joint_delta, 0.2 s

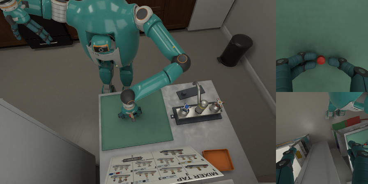R joints 121 87 -65 117 132 -110 -23, 289 -247 389, 0 0 -100, 0 100 0, 126, tips 0 -75 146, 12 74 147, -12 74 147. L joints 73 58 -71 100 -99 80 -10, 462 207 8, 1 -1 -100, 39 -92 1, 25, tips 0 21 129, 12 -20 130, -12 -20 130. Torso joints 484. Base. Camera 795 306 877, -50 -7 -86, -13 99 -1

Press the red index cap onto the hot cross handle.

L499500500500499499500499t500498500i500502500m500502500 B500500500
